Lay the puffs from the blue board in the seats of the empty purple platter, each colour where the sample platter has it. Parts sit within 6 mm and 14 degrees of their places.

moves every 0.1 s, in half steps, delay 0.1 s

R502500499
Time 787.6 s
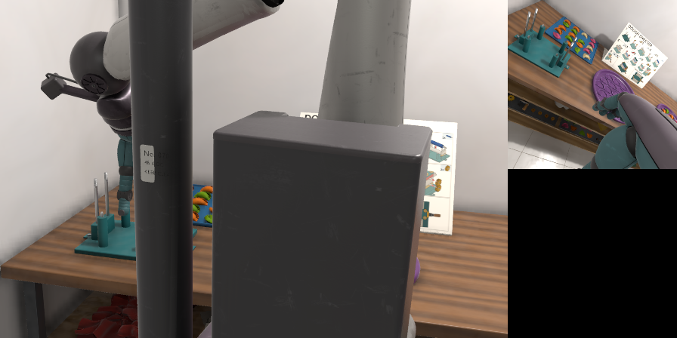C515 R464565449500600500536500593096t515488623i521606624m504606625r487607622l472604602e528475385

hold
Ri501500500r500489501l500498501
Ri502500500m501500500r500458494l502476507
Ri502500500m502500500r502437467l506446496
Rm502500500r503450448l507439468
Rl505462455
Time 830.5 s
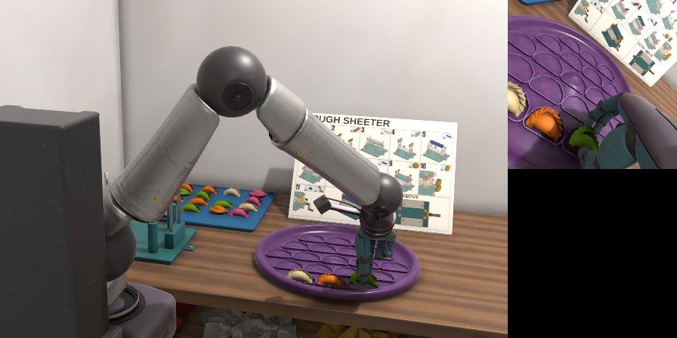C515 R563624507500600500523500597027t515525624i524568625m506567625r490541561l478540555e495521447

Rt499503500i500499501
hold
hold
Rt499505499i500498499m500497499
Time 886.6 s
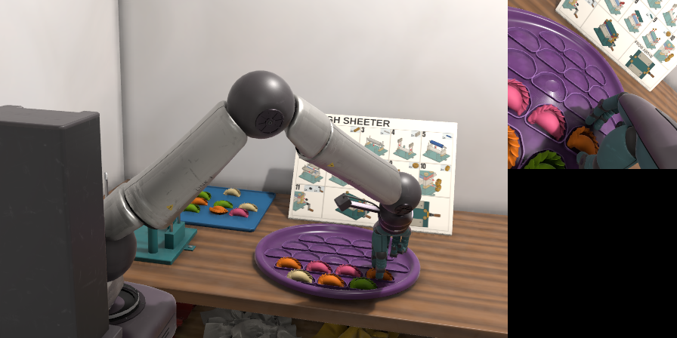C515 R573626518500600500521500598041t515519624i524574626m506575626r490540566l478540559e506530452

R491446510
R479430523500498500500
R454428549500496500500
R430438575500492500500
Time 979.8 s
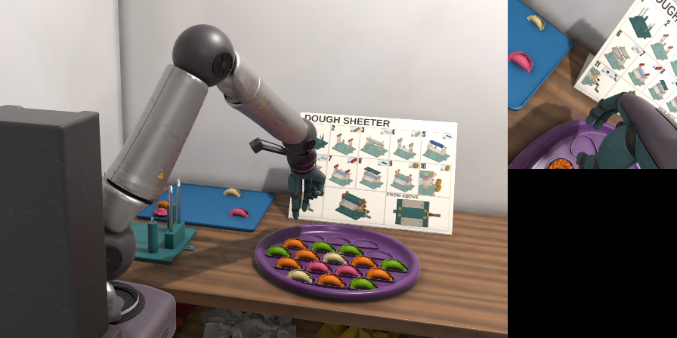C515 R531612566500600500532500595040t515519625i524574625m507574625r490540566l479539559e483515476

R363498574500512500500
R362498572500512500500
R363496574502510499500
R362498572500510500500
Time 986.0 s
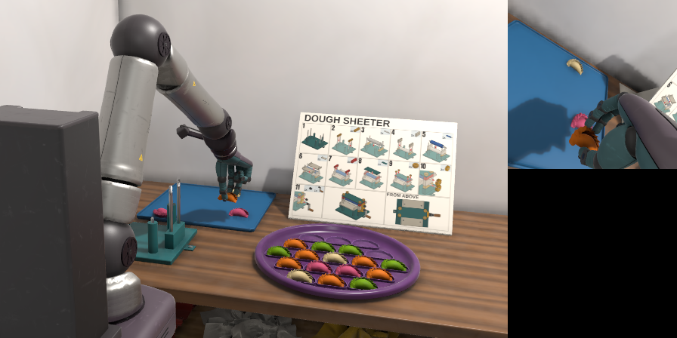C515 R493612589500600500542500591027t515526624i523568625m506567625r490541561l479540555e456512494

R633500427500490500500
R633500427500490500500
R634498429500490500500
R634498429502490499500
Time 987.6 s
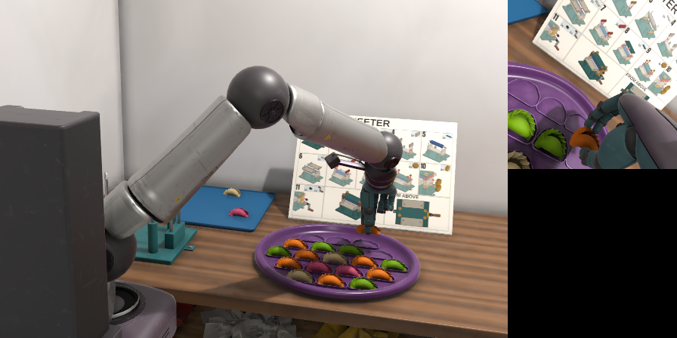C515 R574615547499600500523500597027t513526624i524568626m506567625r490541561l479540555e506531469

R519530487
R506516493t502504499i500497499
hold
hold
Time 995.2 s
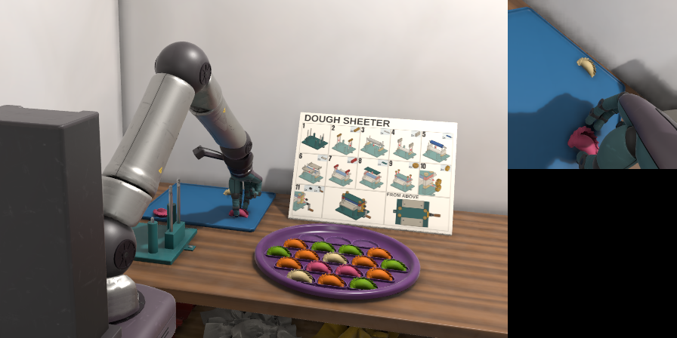C515 R498626603500600500524500597040t515520624i524574625m506574625r490541566l479539560e471524506

Rt500505500i500495500m500496500
hold
Ri500495500m500496500
Rt500504500i500495500m501496500
Rt500499500i500499500m501496500
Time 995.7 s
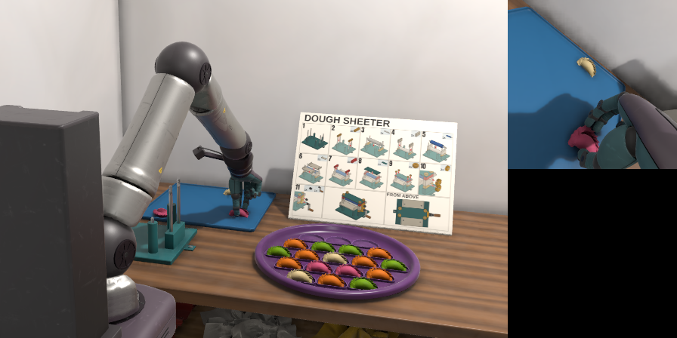C515 R498627603500600500524500597032t515524624i524570626m506570625r490541566l479539560e471524507

Rm500496500
Rm500498500
Rt501506499i499496499m499500500r500500499l500500499
Rt501507499r500500497l500500498
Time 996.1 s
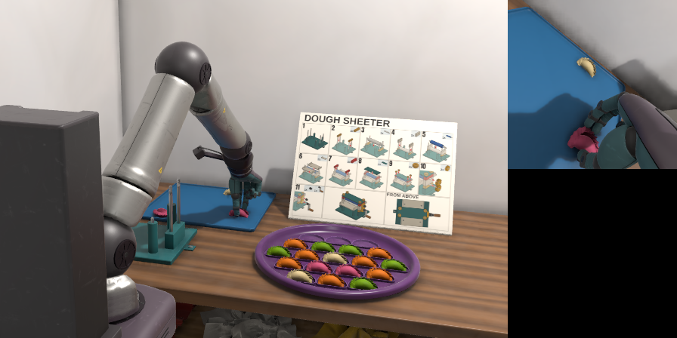C515 R498626603500600500524500597031t515522624i524569626m506567625r490541566l479539560e471524507

R499486498t500506499l500500497
R500468496m500499499r500500497
R506444487502498499500r500500497l500501498
R516428473
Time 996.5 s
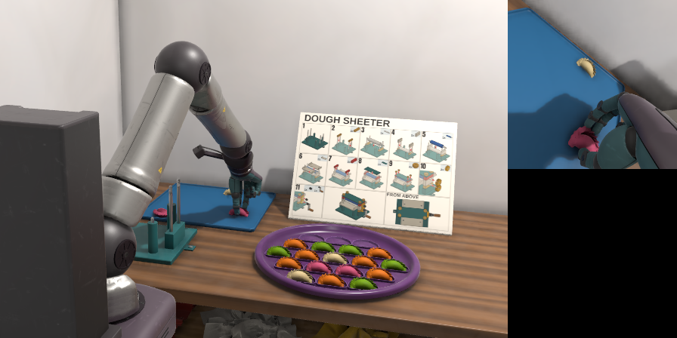C515 R498625603500600500524500597028t515525624i524568625m506567625r490541563l479539557e471523506

R539428443l500501499
R559438417
R583458395
R596474390500498500500
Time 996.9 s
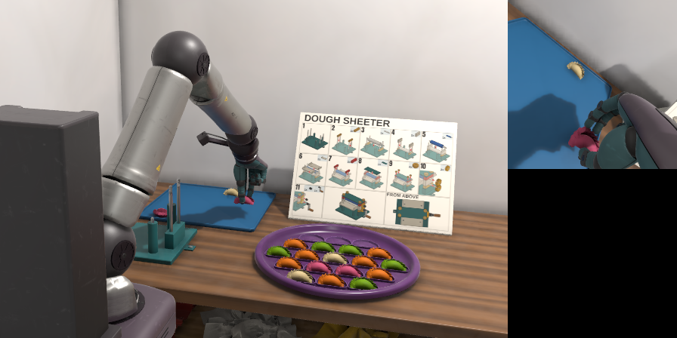C515 R502615596500600501523499597028t515525624i523568625m506567625r490541561l478540555e472518497

R607488392
R616496400
R624502409498498501500
R628510419
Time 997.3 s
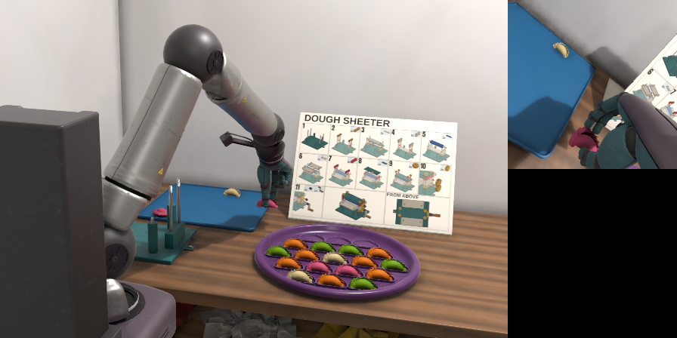C515 R518612580500600501523499597027t515525624i523568625m506567625r490541561l478540555e479515484

R620524432
R607534448500498500500
R577544465
R547544478
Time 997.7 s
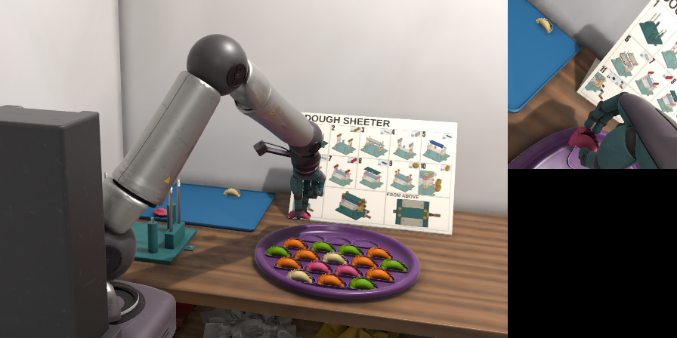C515 R537615569500600500522500598027t515525624i523568625m506567625r490541561l478540555e490519478

R524532489
hold
R501506497
hold
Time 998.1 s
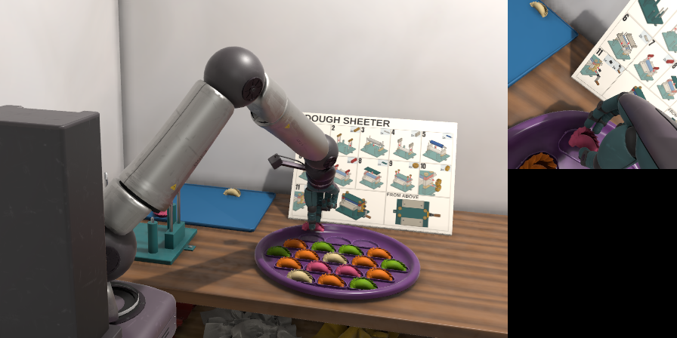C515 R543621566500600500521500598027t515525624i523567625m506567625r490541561l478540555e496523477

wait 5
R497498499
hold
hold
R497512499500508500500
R496524500500514500500
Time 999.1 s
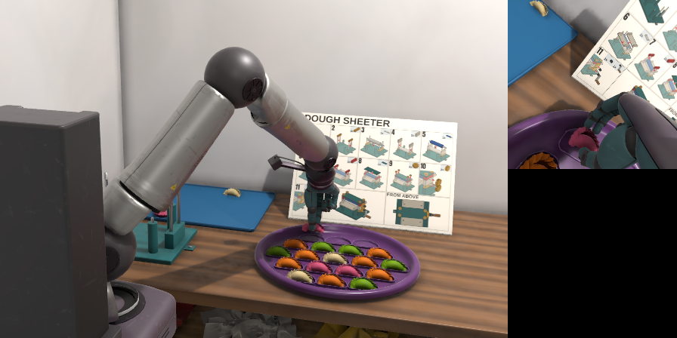C515 R543621566500600500521500598027t515525624i523567625m506567625r490541561l478540555e496523477

R496532500500514500500
R497530499
R499520498
R499510498
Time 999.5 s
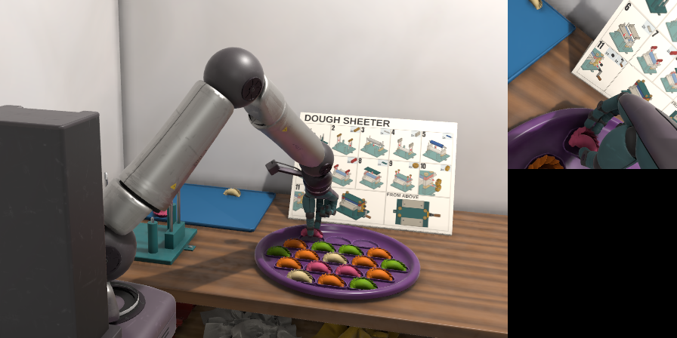C515 R543625566500600500527500596027t515525624i523567625m506567625r490541561l478540555e495524479

hold
hold
hold
Rt501501500i500499500
Rt499500500i500499500
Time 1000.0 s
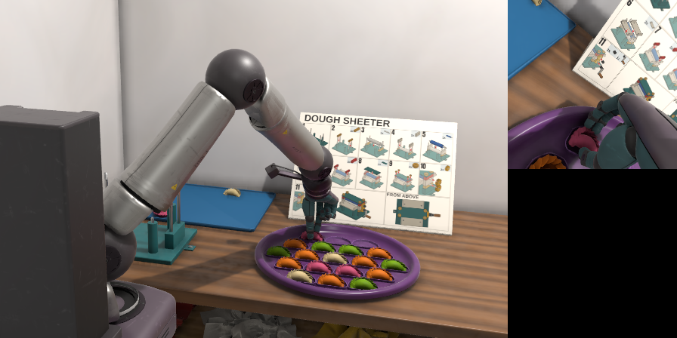C515 R543626566500600500528500596027t515525624i523567625m506567625r490541561l478540555e496524480

Rt500498500i500502500m500502500
Rt500496500i500504500m500505500
Rt500496500i500505500m500505500
Ri500504500m500505500r500500502l500500502
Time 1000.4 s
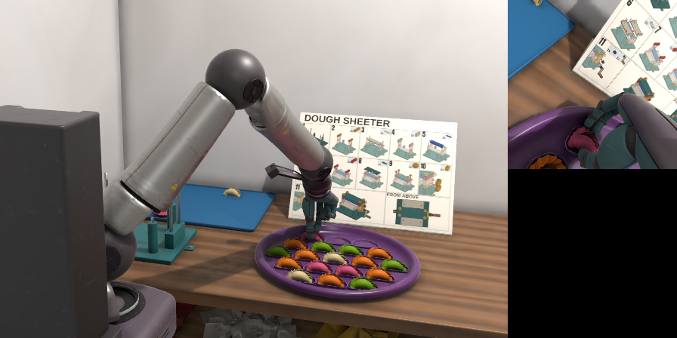C515 R543626566500600500528500596033t514522624i524570625m506570624r490541561l478540555e496524480

Rt500498500i500503500m500503501l500499502
Rr500500504l501499503
R497492499t501499500r500500502l500500502
R497478499r500500502l500500502
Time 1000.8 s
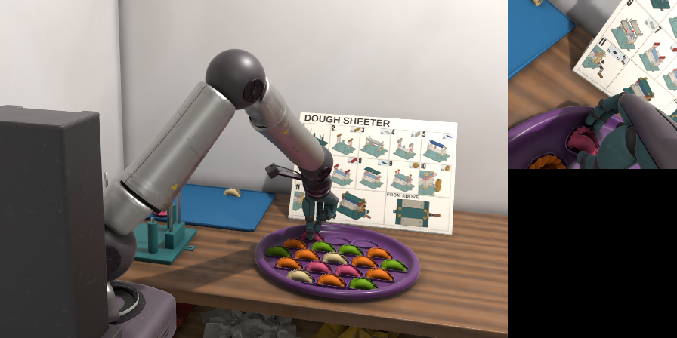C515 R543626566500600500528500596039t514520624i524574625m506574625r491541564l479539558e496524480

R492460501r500500502l500500501
R482442504
R461432515502502499500
R429434528
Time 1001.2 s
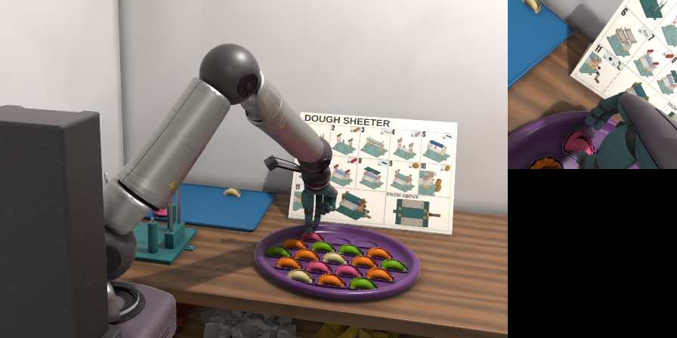C515 R541621567500600500528500596040t515520624i524574625m506574625r491541566l479539559e493522479

R403446544500504500500
R385460559500504500500
R383476571
R385486581500504500500
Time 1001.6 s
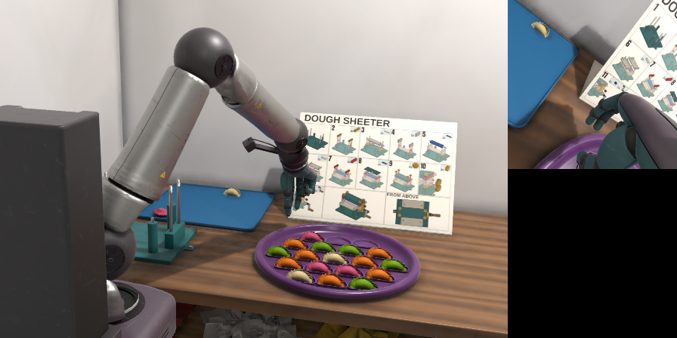C515 R527613574500600500530500596040t515520624i524574625m506574625r491541566l479539559e483516481

R393494591501504502500
R403496600500506500500
R412498609
R421496616500504500500
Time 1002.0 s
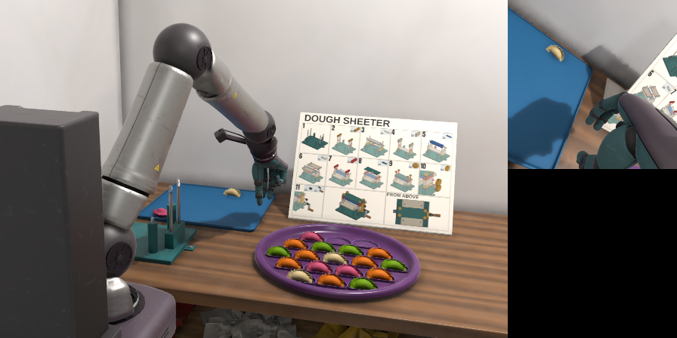C515 R511612588500600500532500595040t515520624i524574625m506574625r491541566l479539559e473515491

R430498622502504499500
R440496627502504499500
R448498630502504499500
R456498634500504500500
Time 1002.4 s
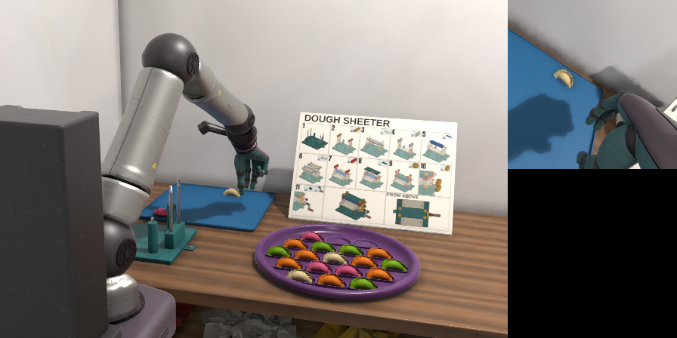C515 R501611608500600500534500594040t515520624i524574625m506574625r491541566l479539559e466520504

R461502636500504500500
R467504636500504500500
R472512627502504499500
R478522615502504499500
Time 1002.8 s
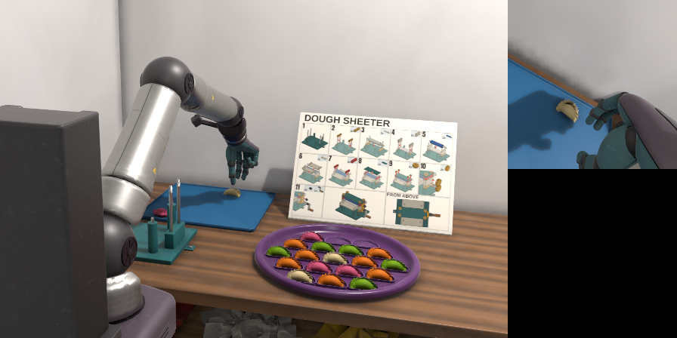C515 R495612629500600499536501593040t515520624i524574625m506574625r491541566l479539559e462532519

R485530591
R489536564
R494532536502502499500
hold
